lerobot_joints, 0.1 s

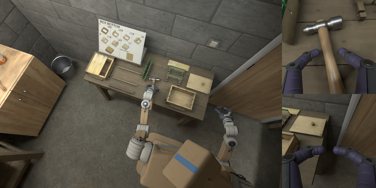R joints 12 2 -5 119 -18 -75 107, 520 -215 207, 81 11 -58, 14 -99 1, 15, tips 0 -16 130, 0 16 130. L joints 20 0 15 75 -9 -53 84, 571 339 22, 67 0 -74, 0 -100 0, 40, tips 0 29 146, 0 -28 147. Torso joints 577. Base. Camera 47 253 1385, 29 12 -95, 34 -94 -1
{"right_j1.pos": 12.4, "right_j2.pos": 1.7, "right_j3.pos": -4.6, "right_j4.pos": 119.2, "right_j5.pos": -18.1, "right_j6.pos": -75.1, "right_j7.pos": 107.0, "right_grip.pos": 12, "right_thumb_x.pos": 0.0, "right_thumb_y.pos": -15.6, "right_thumb_z.pos": 129.7, "right_index_x.pos": 0.0, "right_index_y.pos": 15.6, "right_index_z.pos": 130.5, "left_j1.pos": 20.1, "left_j2.pos": -0.1, "left_j3.pos": 14.6, "left_j4.pos": 75.1, "left_j5.pos": -9.2, "left_j6.pos": -52.7, "left_j7.pos": 83.8, "left_grip.pos": 31, "left_thumb_x.pos": 0.0, "left_thumb_y.pos": 28.7, "left_thumb_z.pos": 146.0, "left_index_x.pos": 0.0, "left_index_y.pos": -27.5, "left_index_z.pos": 146.6, "t1.pos": 577.1, "forward.pos": 0.0, "left.pos": 0.0, "turn_left.pos": 0.0}

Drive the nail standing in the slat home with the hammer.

{"right_j1.pos": 12.4, "right_j2.pos": 1.7, "right_j3.pos": -4.5, "right_j4.pos": 119.1, "right_j5.pos": -18.1, "right_j6.pos": -75.1, "right_j7.pos": 107.0, "right_grip.pos": 12, "right_thumb_x.pos": 0.0, "right_thumb_y.pos": -15.5, "right_thumb_z.pos": 129.6, "right_index_x.pos": 0.0, "right_index_y.pos": 15.7, "right_index_z.pos": 130.4, "left_j1.pos": 20.2, "left_j2.pos": -0.1, "left_j3.pos": 14.4, "left_j4.pos": 74.8, "left_j5.pos": -8.9, "left_j6.pos": -52.5, "left_j7.pos": 83.8, "left_grip.pos": 31, "left_thumb_x.pos": 0.0, "left_thumb_y.pos": 28.5, "left_thumb_z.pos": 146.0, "left_index_x.pos": 0.0, "left_index_y.pos": -27.6, "left_index_z.pos": 146.7, "t1.pos": 577.1, "forward.pos": 0.0, "left.pos": -0.1, "turn_left.pos": 0.0}
